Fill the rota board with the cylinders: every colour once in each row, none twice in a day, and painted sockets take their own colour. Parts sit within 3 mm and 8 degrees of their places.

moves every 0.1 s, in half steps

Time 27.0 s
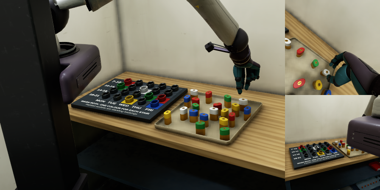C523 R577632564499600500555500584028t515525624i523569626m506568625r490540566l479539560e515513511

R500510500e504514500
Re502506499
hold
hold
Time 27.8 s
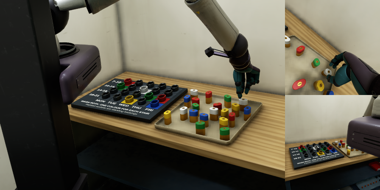C523 R577636565500600500555500583028t515525624i523569626m506568625r490540566l479539560e516516511

R499536498
R497530499
R497524499500500500500
hold
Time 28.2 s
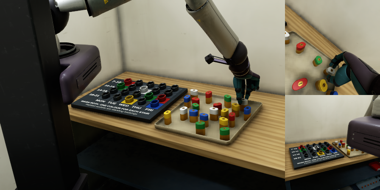C523 R577642565500600500556500583028t515525624i523569626m506568625r490540566l479539560e518521509

R499506498
hold
hold
hold
Rt500505500i500494500m500495500
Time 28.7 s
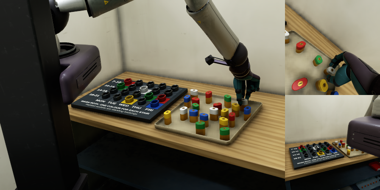C523 R578642565500600500556500583028t515525624i523568626m506568625r490540566l479539560e518522510

hold
Rt500505500i500494500m500495500
Rt500504500i500496500m500496500
Rt501500500i500498500m501500500
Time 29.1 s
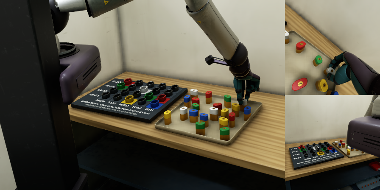C523 R578642565500600500556500583017t515530625i524562626m506563626r490540566l479539560e518522510

Rt501508497i499495498m500497498r500500498l500500498
R497494499t502515495i499492497m500494497r500500497l501500497
R497476499t501517495i499492497m499493497r500500497
R497450499t501517495i499491497m500492497r500500497l501501497
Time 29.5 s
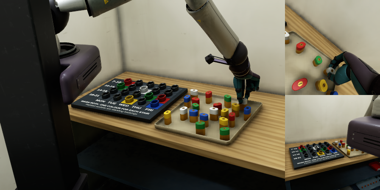C523 R578640565500600500556500583015t515532624i524561625m506562625r490540563l479539557e518521510

R491420501500498500500r500500497
R477404505500492500500t502517495i498490497m500491497r500500497l501500498e474414512
R445410518500480500500t502516495r500500497l500500498
R413430531500468500500t502515495i498491497m499492497l500500498
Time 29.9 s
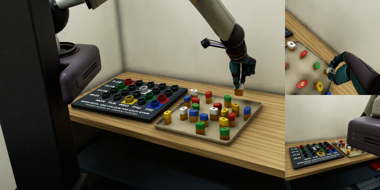C523 R574627566500600500552499586014t515532624i524561625m507562625r490540560l479540555e514508510

R389458542500458500500t502514495i499492497m499493497r500501497l500500498
R377478545500454500500t501513496m499494497l500501498
R372490548500454500500t501512497i499493498m500494498r500501498
R370492549500454500500t501513496l500501499
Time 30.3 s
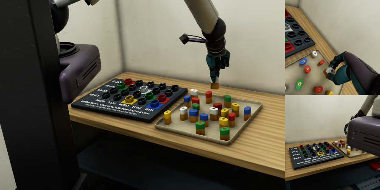C523 R551622575501600500525500597015t515531624i524561625m506562625r490541557l478541552e511500508

R370494549500454500500r500501499l500501499e487482517
R370494549501454502500e487484525
R370496549499454503500t501512497r499501499e486486530
R370494549500454500500t501511497r499501499e487490532
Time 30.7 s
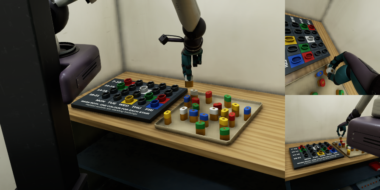C523 R529621583500600500497500600015t515531624i524561626m506562625r490542556l478542551e509498511

R370494549500454500500
R370494549500454500500t501511497i499494498m499495498r500501499
R370494549501456502500t501510497
R369494547500456500500r500501500
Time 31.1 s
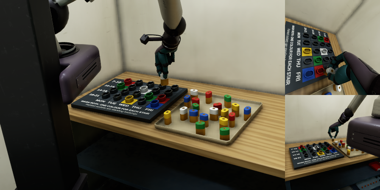C523 R509621591500600500473500596015t515531624i524561626m506562625r490543556l478542551e506496518

R371494546500454500500
R370494549500454500500
R372496548500454500500e461496577
R370496549500454500500
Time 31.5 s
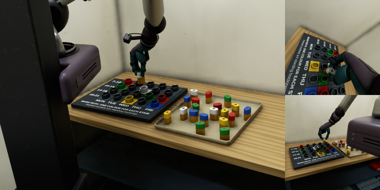C523 R484620601500600500445500583015t515531624i524561625m506562625r490543556l478542551e501495529

R372496548500454500500
R372494548500456500500
R373494547500456500500
R378496546501458502500
